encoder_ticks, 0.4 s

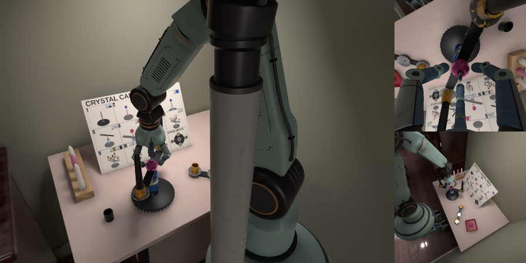R joints -9 9 129 -8 30 -11, 358 47 187, 7 -4 -100, 88 46 4, 49, tips 0 -33 146, 28 16 146, -28 16 146. Torso joints 273. Base. Camera -165 403 769, 54 -59 -59, -70 -71 7
1942,2156,3517,1952,2391,1920,49,0,-33,146,28,16,146,-28,16,146,273,0,0,2048

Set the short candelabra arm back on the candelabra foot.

1975,2089,3519,1994,2460,1696,49,0,-33,146,28,15,146,-28,17,146,273,0,0,2048
